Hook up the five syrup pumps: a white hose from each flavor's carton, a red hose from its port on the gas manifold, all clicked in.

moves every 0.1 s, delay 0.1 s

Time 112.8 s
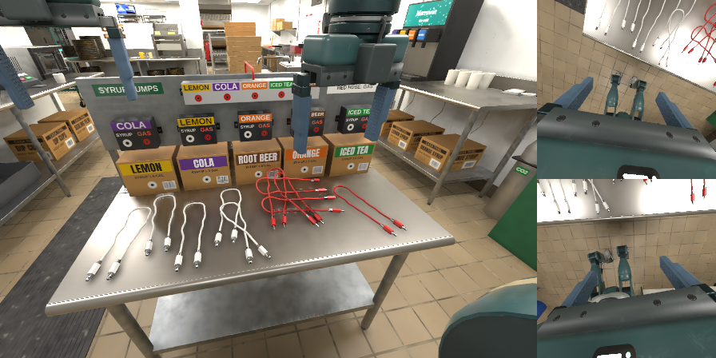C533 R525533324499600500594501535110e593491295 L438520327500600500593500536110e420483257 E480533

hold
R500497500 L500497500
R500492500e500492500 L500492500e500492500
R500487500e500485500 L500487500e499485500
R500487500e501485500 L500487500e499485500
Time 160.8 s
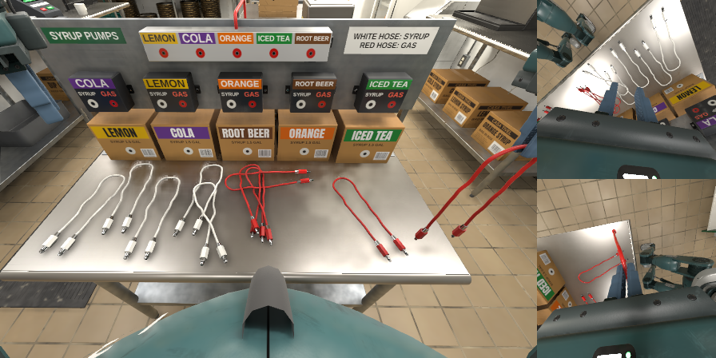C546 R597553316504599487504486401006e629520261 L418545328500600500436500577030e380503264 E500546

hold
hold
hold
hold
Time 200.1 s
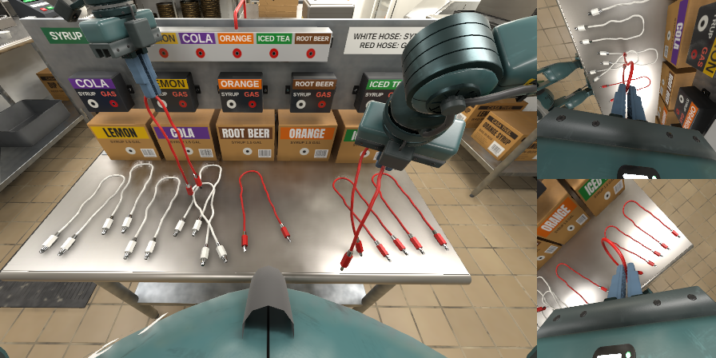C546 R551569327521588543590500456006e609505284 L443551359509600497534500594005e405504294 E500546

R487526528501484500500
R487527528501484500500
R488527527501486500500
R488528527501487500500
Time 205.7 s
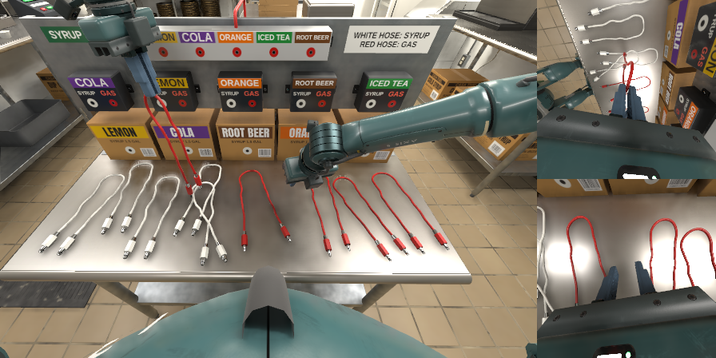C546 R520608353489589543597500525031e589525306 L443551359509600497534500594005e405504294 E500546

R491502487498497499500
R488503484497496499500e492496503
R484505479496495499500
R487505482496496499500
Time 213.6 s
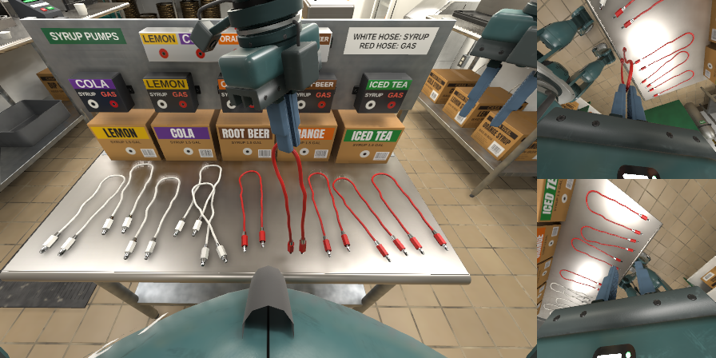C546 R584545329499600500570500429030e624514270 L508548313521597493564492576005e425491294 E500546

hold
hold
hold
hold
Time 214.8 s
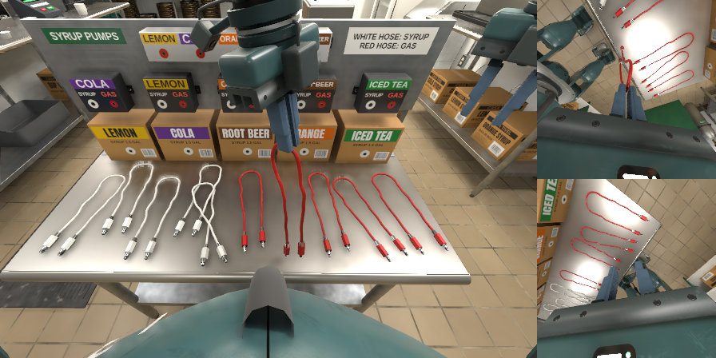C546 R584545329500600500571500429030e624514270 L508548313521597493564492576005e425491294 E500546

hold
hold
hold
hold
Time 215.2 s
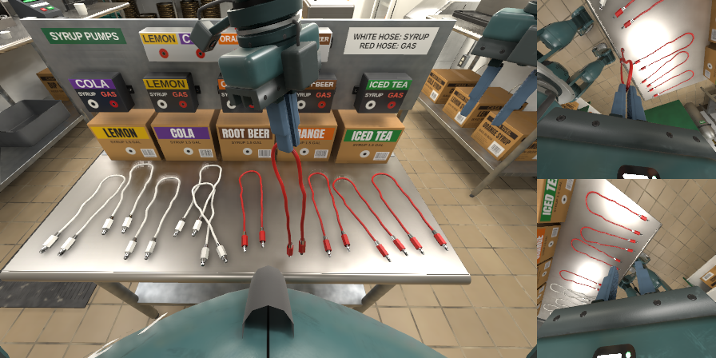C546 R584545329500600500571500429030e624514270 L508548313521597493564492576005e425491294 E500546

hold
hold
hold
hold
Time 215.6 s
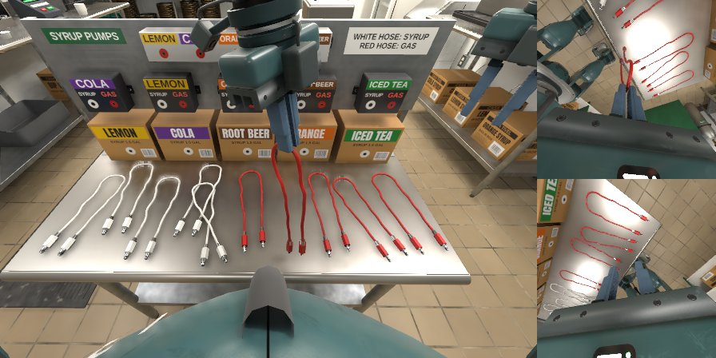C546 R584545329500600500571500429030e624514270 L508548313521597493564492576005e425491294 E500546

hold
hold
hold
hold
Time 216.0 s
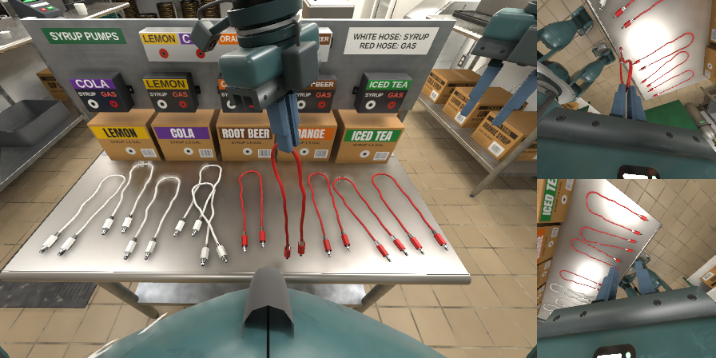C546 R584545329500600500571500429030e624514270 L508548313521597493564492576005e425491294 E500546

hold
hold
hold
hold
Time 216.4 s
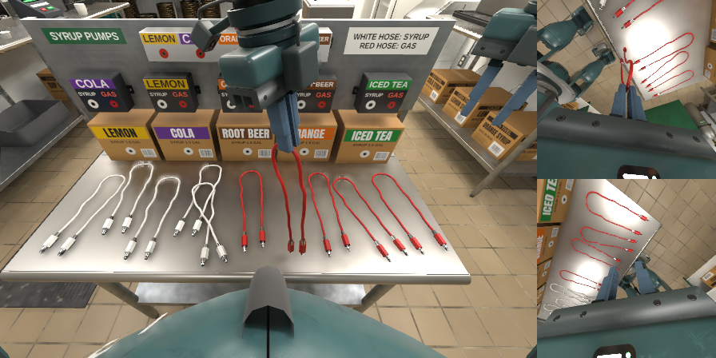C546 R584545329500600500571500429030e624514270 L508548313521597493564492576005e425491294 E500546

hold
hold
hold
hold
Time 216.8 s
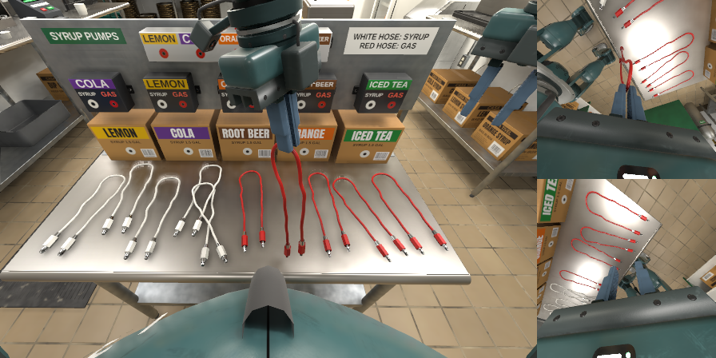C546 R584545329500600500571500429030e624514270 L508548313521597493564492576005e425491294 E500546

hold
hold
hold
hold
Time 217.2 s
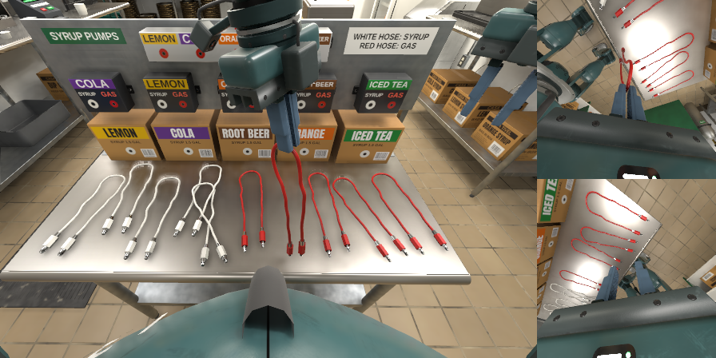C546 R584545329500600500571500429030e624514270 L508548313521597493564492576005e425491294 E500546

hold
hold
hold
hold
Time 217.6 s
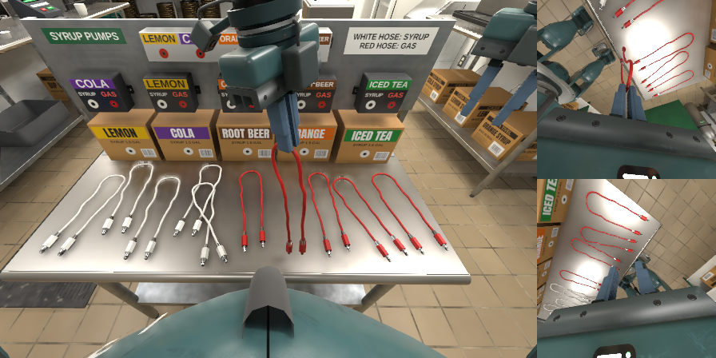C546 R584545329500600500571500429030e624514270 L508548313521597493564492576005e425491294 E500546

hold
hold
hold
hold
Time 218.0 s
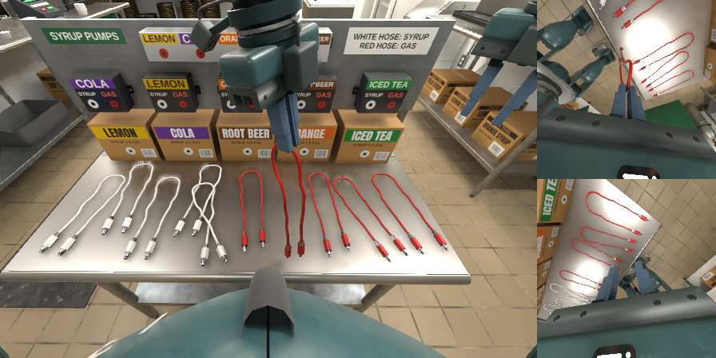C546 R584545329500600500571500429030e624514270 L508548313521597493564492576005e425491294 E500546

hold
hold
hold
hold
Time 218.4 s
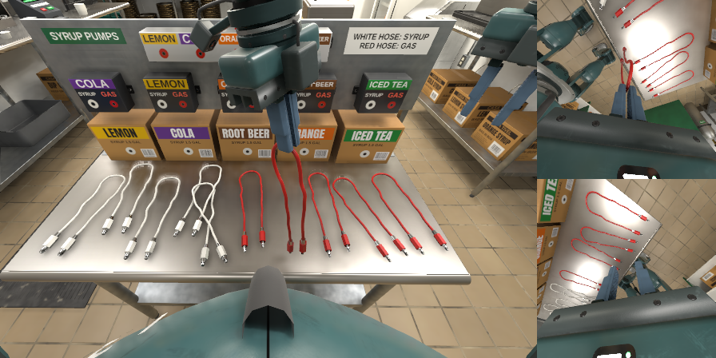C546 R584545329500600500571500429030e624514270 L508548313521597493564492576005e425491294 E500546

hold
hold
hold
hold
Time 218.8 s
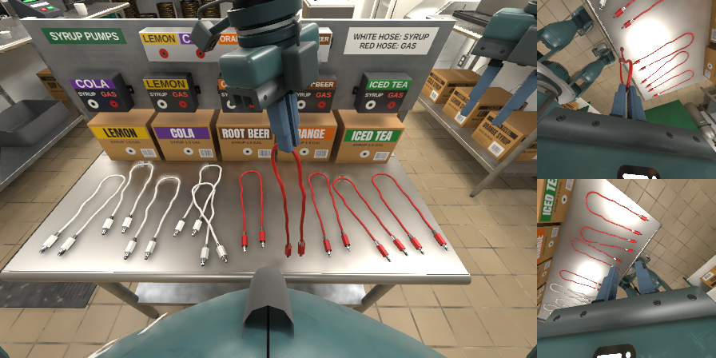C546 R584545329500600500571500429030e624514270 L508548313521597493564492576005e425491294 E500546

hold
hold
hold
hold
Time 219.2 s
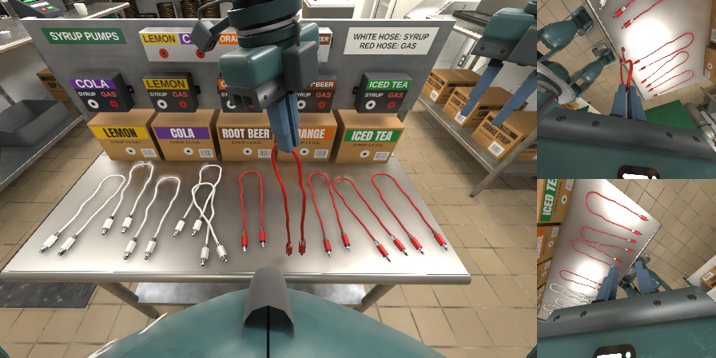C546 R584545329500600500571500429030e624514270 L508548313521597493564492576005e425491294 E500546

hold
hold
hold
hold
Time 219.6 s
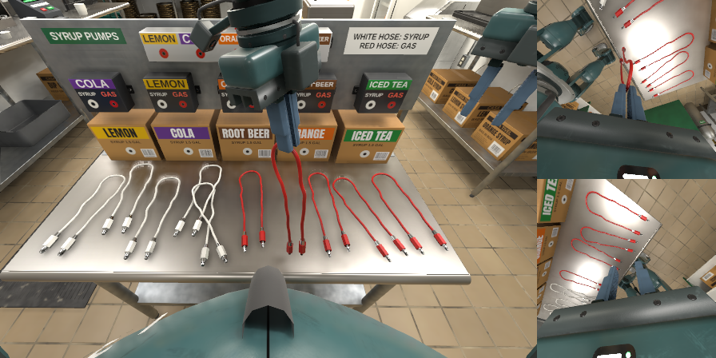C546 R584545329500600500571500429030e624514270 L508548313521597493564492576005e425491294 E500546

hold
L499503501500499500500
L498507502500497500500
R499500500 L496512503501495500500
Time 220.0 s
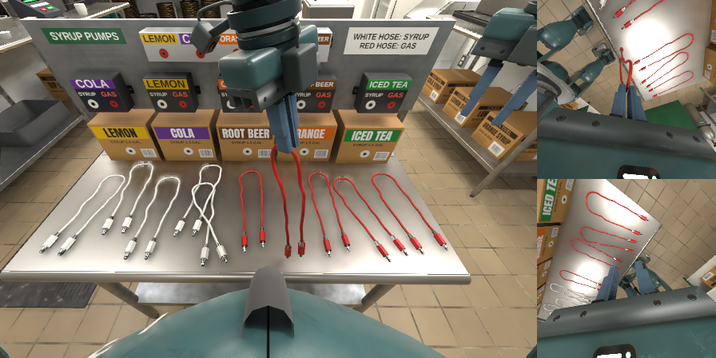C546 R584545329500600500571500429030e624514270 L508549313521597493562492578005e424491294 E500546

L495516506501494499500
L496517513501496499500
L497516521502498498500
L498515526503500498500
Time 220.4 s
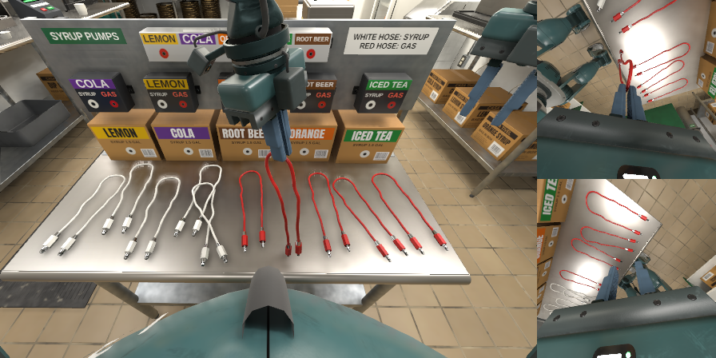C546 R584545329500600500570500429030e624514270 L506556317523597496558490581005e423493295 E500546

L498515528503502498500
L498516529503503498500e502512508
L498517529503503498500
L499518531503503498500
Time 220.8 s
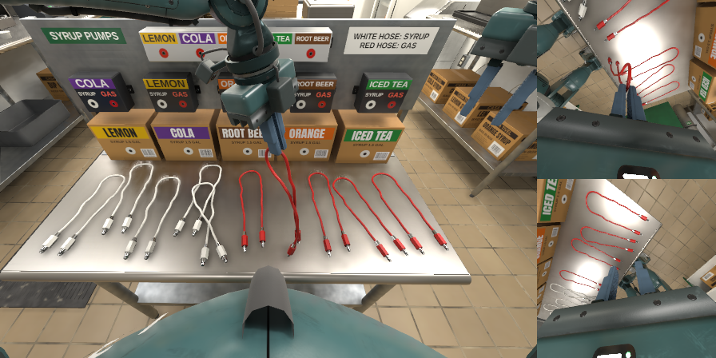C546 R584545329500600500570500429030e623514270 L505563331526597500560484578005e423500300 E500546

L500519532504503498500
L500522534504503499500
L500524534504504499500
L500525535504505498500
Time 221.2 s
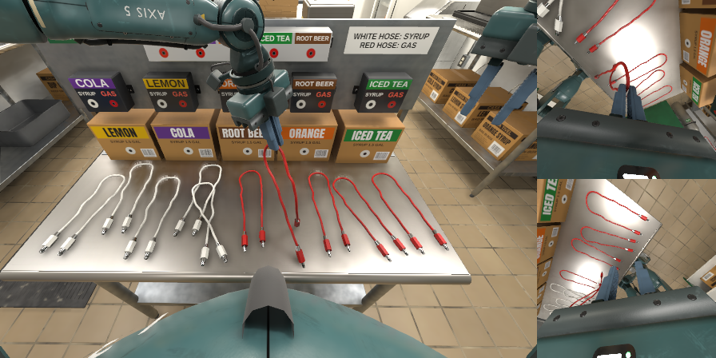C546 R584545329500600500571500429030e623514270 L505573346528596503564479574005e426508305 E500546

L501526535504505498500
L502528533504504498500e512521510
L502530531505504497500
L503531528506505496500
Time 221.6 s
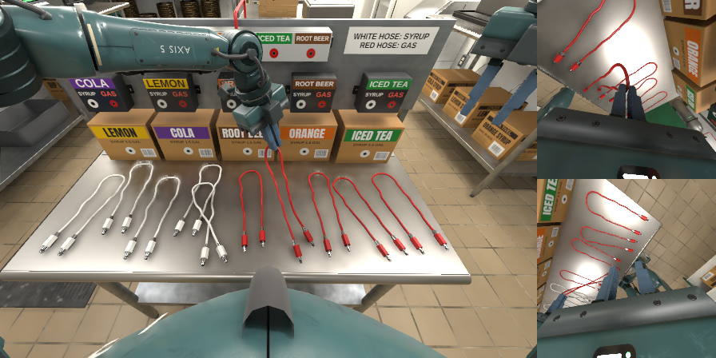C546 R584545329500600500571500429030e623514270 L506584358531595506567473569005e429516309 E500546

L504533524507505495500
L505534520507504495500
L505535518507504494500
L506534515507505494500
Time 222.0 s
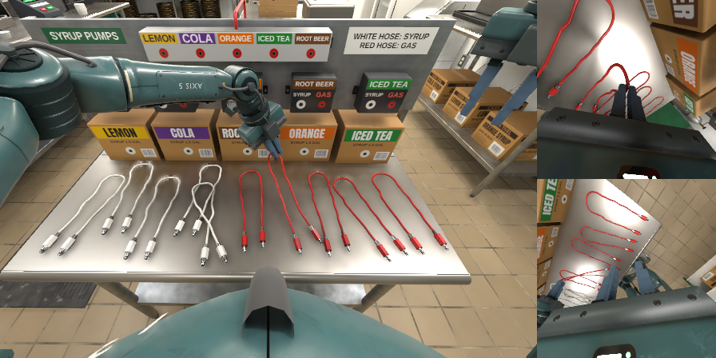C546 R584545329500600500571500429030e623514270 L508601369540591514570460560005e432531313 E500546

L506533512506506495500
L507532509504507496500
L507530506503508497500
L507527502502509497500
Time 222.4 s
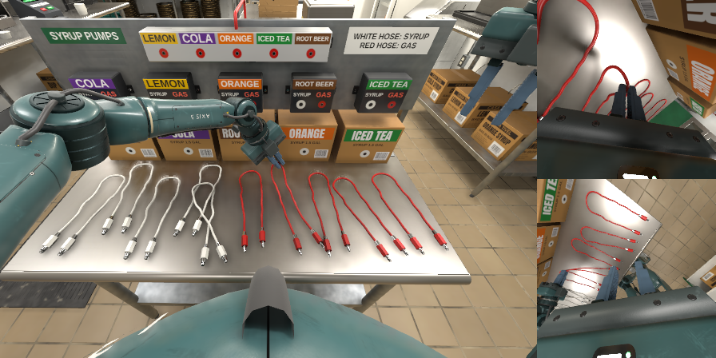C546 R584545329500600500571500429030e623514270 L511615373547587515573452549005e435544313 E500546

L507525501502509498500
L507523499501509499500
L506521498500509500500
L505515498500507500500
